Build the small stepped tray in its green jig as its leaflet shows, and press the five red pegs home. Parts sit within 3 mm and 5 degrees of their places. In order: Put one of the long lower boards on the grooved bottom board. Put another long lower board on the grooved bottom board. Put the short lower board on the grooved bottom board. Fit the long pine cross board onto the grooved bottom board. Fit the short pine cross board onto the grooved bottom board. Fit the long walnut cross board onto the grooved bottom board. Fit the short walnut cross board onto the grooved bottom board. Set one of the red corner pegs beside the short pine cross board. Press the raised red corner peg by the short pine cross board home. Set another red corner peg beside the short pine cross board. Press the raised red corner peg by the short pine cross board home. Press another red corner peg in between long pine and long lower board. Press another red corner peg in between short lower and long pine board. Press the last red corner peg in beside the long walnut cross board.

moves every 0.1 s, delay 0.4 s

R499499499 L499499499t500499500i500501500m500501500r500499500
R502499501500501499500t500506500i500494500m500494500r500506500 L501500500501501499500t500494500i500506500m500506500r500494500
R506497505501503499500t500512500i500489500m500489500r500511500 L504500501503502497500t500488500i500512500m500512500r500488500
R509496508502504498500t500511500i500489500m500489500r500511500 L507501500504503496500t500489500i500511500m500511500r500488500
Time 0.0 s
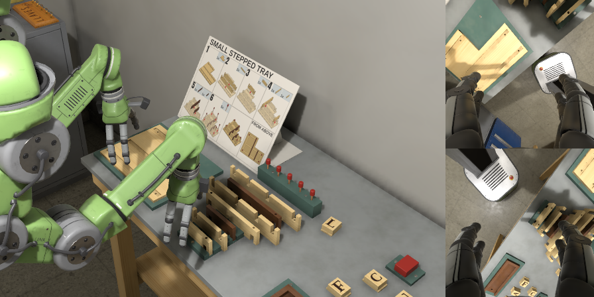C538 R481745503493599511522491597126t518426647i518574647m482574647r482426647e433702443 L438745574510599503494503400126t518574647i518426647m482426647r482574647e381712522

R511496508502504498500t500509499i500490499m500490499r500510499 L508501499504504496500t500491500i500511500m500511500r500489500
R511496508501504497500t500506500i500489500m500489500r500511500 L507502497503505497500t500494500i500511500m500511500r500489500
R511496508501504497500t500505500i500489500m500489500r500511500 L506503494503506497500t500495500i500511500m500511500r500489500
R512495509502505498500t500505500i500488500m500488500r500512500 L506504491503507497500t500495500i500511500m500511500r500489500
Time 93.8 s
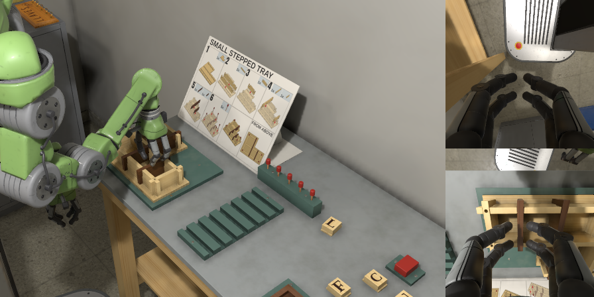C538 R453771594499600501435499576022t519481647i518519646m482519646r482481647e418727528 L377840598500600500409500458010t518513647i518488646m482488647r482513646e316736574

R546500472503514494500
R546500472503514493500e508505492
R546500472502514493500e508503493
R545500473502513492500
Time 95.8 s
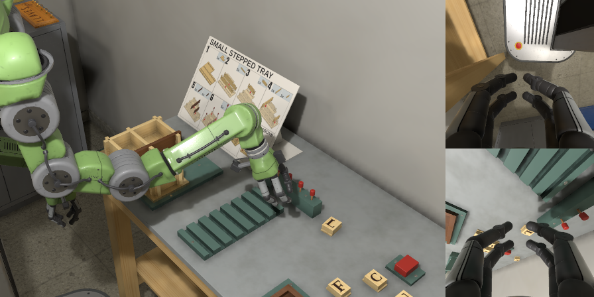C538 R546765540544589491521500598022t519481647i518519646m482519646r482481647e450728519 L377840597500600500409500458010t518513647i518488646m482488647r482513646e316736574

R499499500500500499500
hold
hold
B502497505
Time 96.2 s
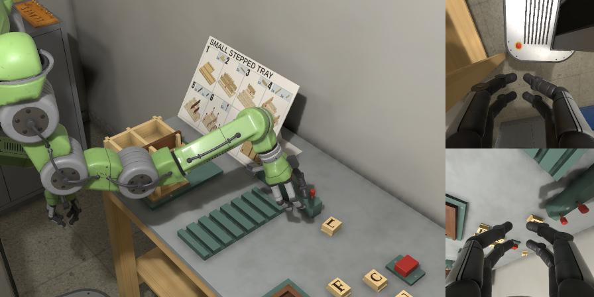C538 R552765537546588487527500596022t519481647i518519646m482519646r482481647e452726520 L377840597500600500409500458010t518513647i518488646m482488647r482513646e316736574

B506487519
B512474537
B517465551
B519464554
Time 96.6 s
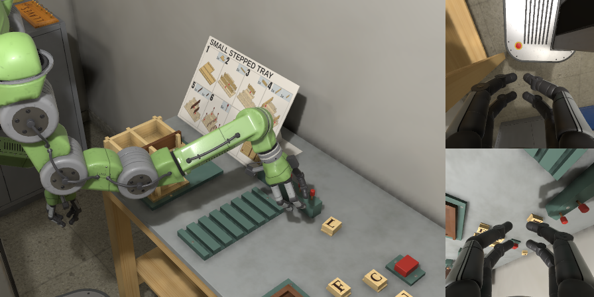C538 R552765537547588487527500596022t519481647i518519646m482519646r482481647e453727520 L377840597500600500409500458010t518513647i518488646m482488647r482513646e316736574

B516469546
R499500502 B509480529
hold
hold
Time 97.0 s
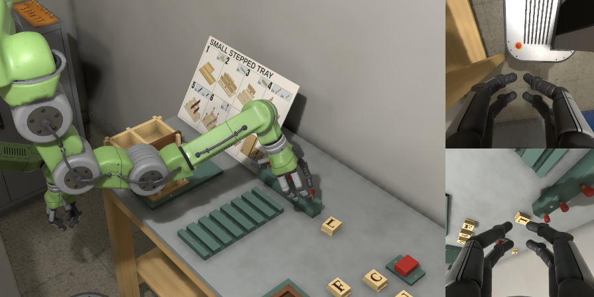C538 R560764551548587492516500599022t519481647i518519646m482519646r482481647e465727522 L379840591500600500414500448010t518513647i518488646m482488647r482513646e323736559

hold
hold
hold
hold
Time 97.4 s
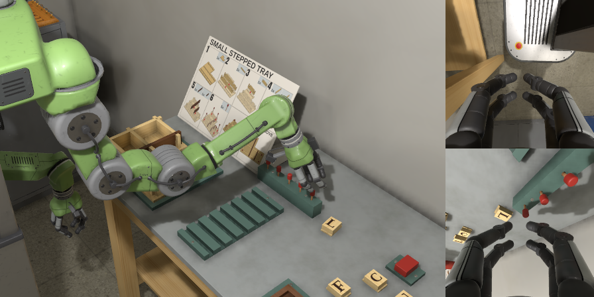C538 R566765559548588496509500600022t519481647i518519646m482519646r482481647e470727524 L383840586500600500418500442010t518513647i518488646m482488647r482513646e327736552

hold
hold
hold
R505499504500500501500
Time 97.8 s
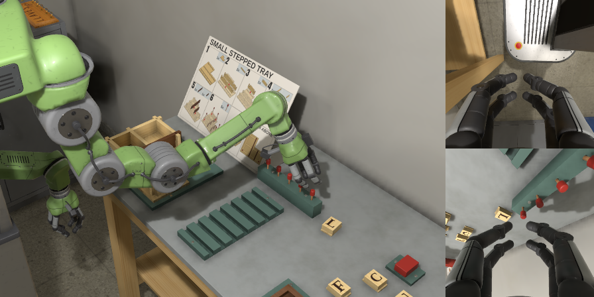C538 R565764560548587496509500600022t519481647i518519646m482519646r482481647e470727524 L382840587500600500418500442010t518513647i518488646m482488647r482513646e326736553

R513503508
R513513507
R506524503501500501500
R501524500
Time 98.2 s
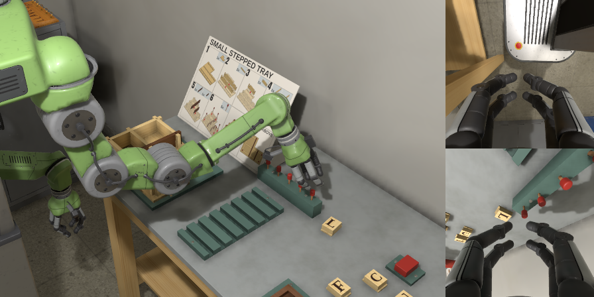C538 R565765559548588496509500600022t519481647i518519646m482519646r482481647e470727524 L382840587500600500418500442010t518513647i518488646m482488647r482513646e326736553

R499517499
R498509500500500499500
hold
hold
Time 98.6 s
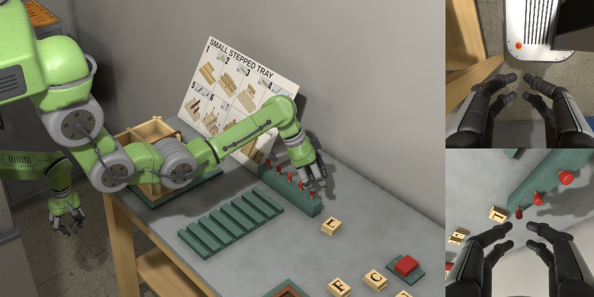C538 R570772562546589496509500600022t519481647i518519646m482519646r482481647e474726526 L382840587500600500418500442010t518513647i518488646m482488647r482513646e326736553

hold
R500500498
R501500498
R501500498500500501500
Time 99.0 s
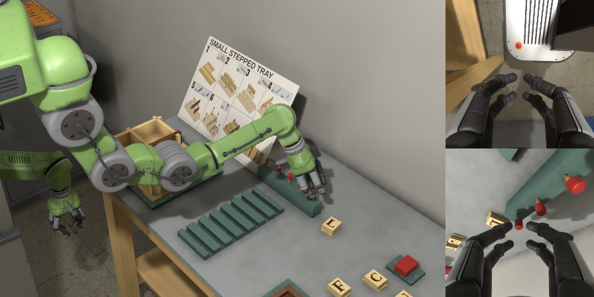C538 R569775562547588496509500600022t519481647i518519646m482519646r482481647e474727526 L382840587500600500418500442010t518513647i518488646m482488647r482513646e326736553

R500499499
R499499500500500500500
R499499500
Rt500503500i500498501m500498500r500503500
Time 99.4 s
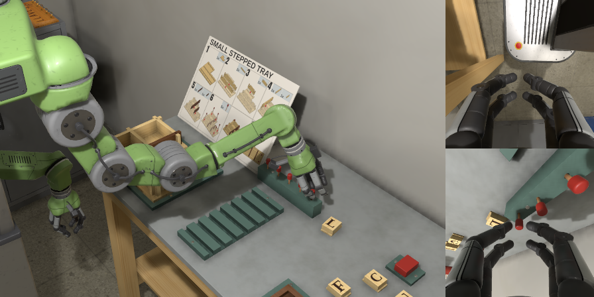C538 R570775562547588496509500600022t519481647i518519646m482519646r482481647e474726526 L382840587500600500418500442010t518513647i518488646m482488647r482513646e326736553

Rt500505500i500496501m500495500r500505500
R499500500t500505500i500496500r500505500
Rt500505500i500494500m500495500r500506500
Rt500505500i500494500m500495500r500506500
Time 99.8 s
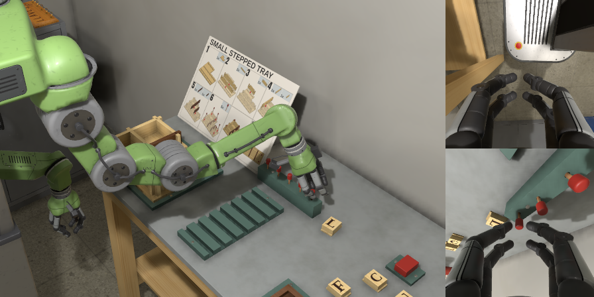C538 R570775562546589496509500600022t519481647i518519646m482519646r482481647e474726526 L382840587500600500418500442010t518513647i518488646m482488647r482513646e326736553

Rt500503500i500498500m500495500r500506500
Rt500500499i500500499m500495500r500506499
Rm500495500r500506500
Rm500495500
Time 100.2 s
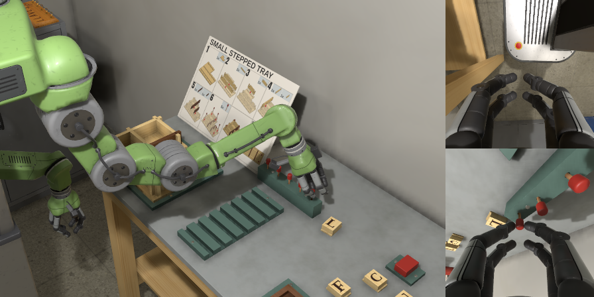C538 R570776562546589496509500600012t519486647i518515647m482514647r482486647e474726526 L382840587500600500418500442010t518513647i518488646m482488647r482513646e326736553

Rt500507498i500490497m500492497r500507497
Rt500520491i500473486m500475485r500524484
Rt500530483i500459473m500462471r500538470
R499497500t500532479i500456468m500459466r500540466
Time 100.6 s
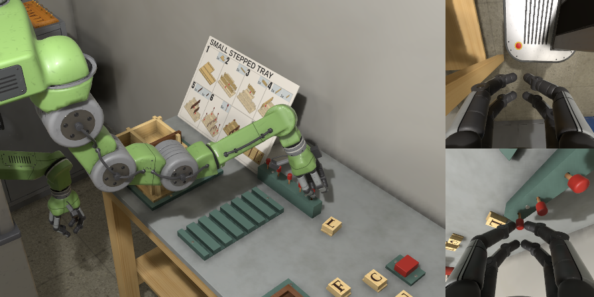C538 R570776562546589496509500600012t519487647i518515647m482508647r482494647e474726526 L382840587500600500418500442010t518513647i518488646m482488647r482513646e326736553

R499488500i500456468r500540467
R498477500
R498465500t500525485i500461475m500465475r500534475
R495458500t500519490i500469483m500473483r500527483
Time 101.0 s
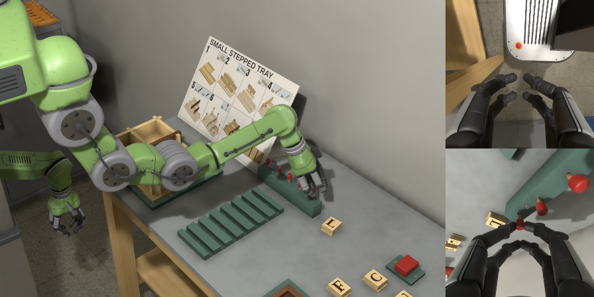C538 R570776562546589496509500600007t519490646i518512646m482505645r482496645e474726526 L382840587500600500418500442010t518513647i518488646m482488647r482513646e326736553

R483457502500497500500t500522488i500466480m500470480r500530480
R468463504500494500500t500525486i500462476m500466476r500534476
R454477506500491501500t500528483i500459472m500463471r500537471
R447490507499489501500t500531480i500456468m500460467r500540467
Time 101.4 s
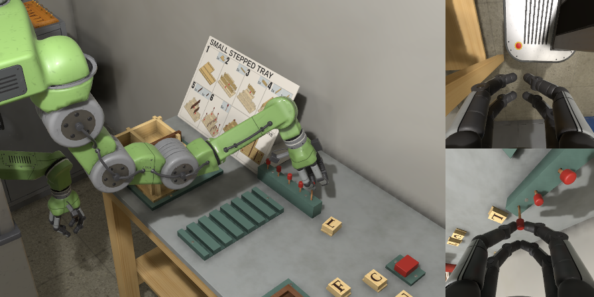C538 R570765562547588496509500600007t519490645i518513646m482505645r482496645e475723526 L382840587500600500418500442010t518513647i518488646m482488647r482513646e326736553

R444498508499489501500
R444500508500489501500
R443501508500489501500
R443501508499489501500
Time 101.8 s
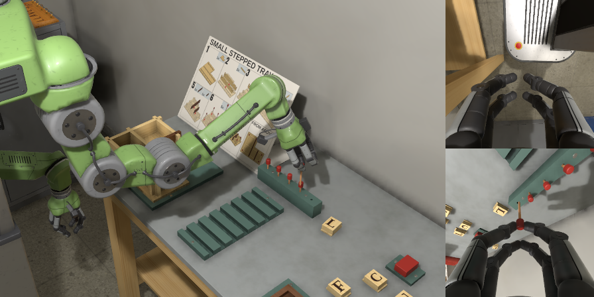C538 R556753564547588501499499600007t519490645i518513646m482505645r482496645e464726523 L382840587500600500418500442010t518513647i518488646m482488647r482513646e326736553

R444501508499489501500
R444501508500488501500
R444501508500488501500
R444500508500489501500e471502480
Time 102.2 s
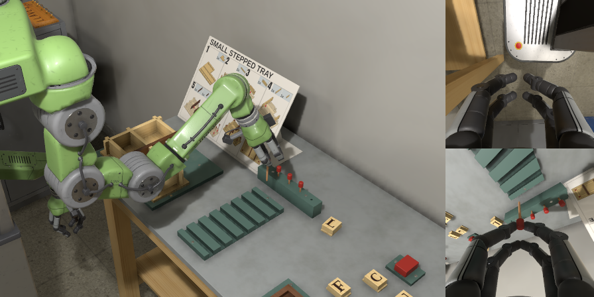C538 R533752567546588508483500599006t519490645i518512646m482505645r482496645e449732518 L382840587500600500418500442010t518513647i518488646m482488647r482513646e326736553

R443501508500489501500e474500478
R444501508500489501500
R444502507499488501500
R444501508499488501500
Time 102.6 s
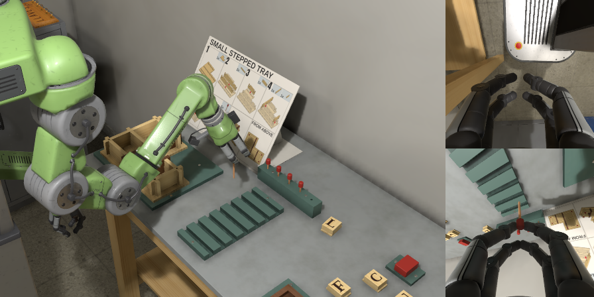C538 R510752571544588515467500595006t519490645i518512646m482505645r482496645e436734510 L382840587500600500418500442010t518513647i518488646m482488647r482513646e326736553

R444501508500488501500
R446501508500489501500
R450503507500490501500
R457506507500491501500
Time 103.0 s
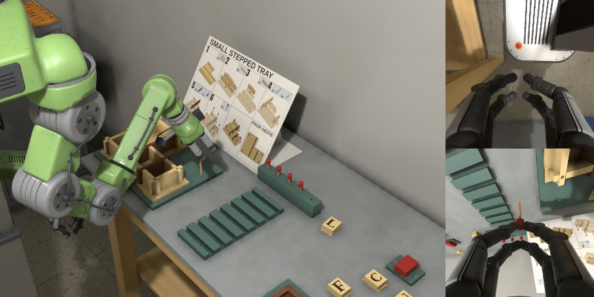C538 R489752574542588521455500589006t519490645i518512646m482505645r482496645e429735503 L382840587500600500418500442010t518513647i518488646m482488647r482513646e327736553

R469512505500493501500
R481516503500495501500
R492511502t500528483i500458471m500462471r500537471
Rt500522488i500465479m500469479r500531479
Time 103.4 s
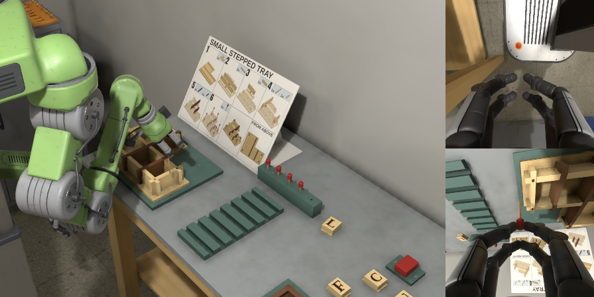C538 R467752577538588527442500581006t519490645i518512646m482505645r482496645e426735496 L382840587500600500418500442010t518513647i518488646m482488647r482513646e327736553

Rt500517492i500473486m500477486r500523486
Rt500514494i500477489m500480489r500519489
hold
R500501499501500500500r500520489
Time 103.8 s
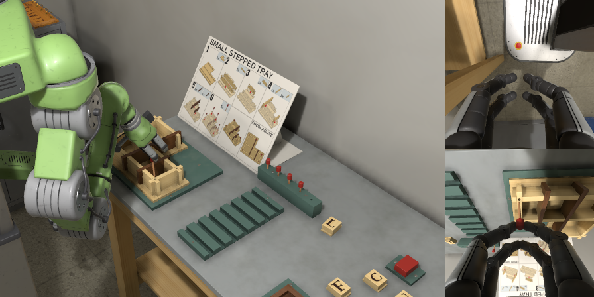C538 R458757579536589530436500577006t519490645i518512646m482505645r482496645e426737493 L382840587500600500418500442010t518513647i518488646m482488647r482513646e327736553

R500502498502500501500
R500504498
R500505499
R500506500
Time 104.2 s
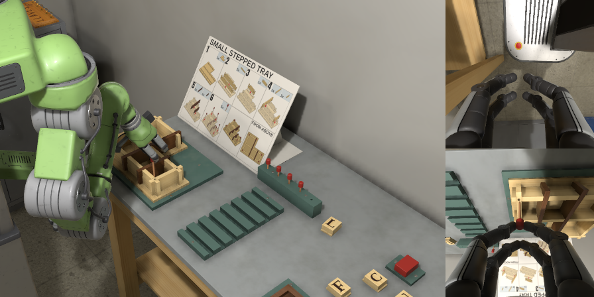C538 R458757579535589530436500577008t519489646i518512646m482506645r482496645e426737492 L382840587500600500418500442010t518513647i518488646m482488647r482513646e327736553

R500506500
R501506500
hold
R500501500
